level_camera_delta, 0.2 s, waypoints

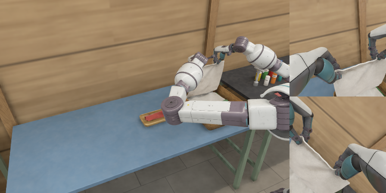R 512 755 1610, -8 96 29, -57 -28 78, 0, tips 18 49 153, 31 61 154, 6 63 154. L 341 768 1526, 25 89 39, 40 28 -87, 0, tips 22 -47 153, 30 -66 155, 7 -60 154. Base. Camera 1898, -2 55 84, 100 4 0

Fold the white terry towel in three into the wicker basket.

R505511490500500500500t507533485i498479490m501488494 L504511490500500500501t504465485i499524488m500511494 B500500500
